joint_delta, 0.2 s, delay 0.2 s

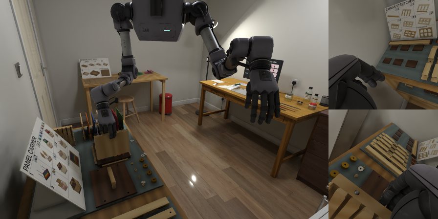R joints -4 -6 95 20 -62 -45, 427 -166 179, 0 1 -100, 79 62 1, 18, tips 15 30 124, 22 63 125, 5 63 125, -12 43 56, -28 40 51. L joints 26 26 93 25 -82 1, 592 425 434, 0 0 -100, -100 0 0, 96, tips 15 12 123, 26 -105 124, 5 -106 125, -16 -106 122, -40 -102 103. Torso joints 789. Base. Camera 1181 221 669, -91 -14 -39, -16 99 2

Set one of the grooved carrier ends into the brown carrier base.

R508505444514546480485t504533485i499482493m500484492r500499500l500500500
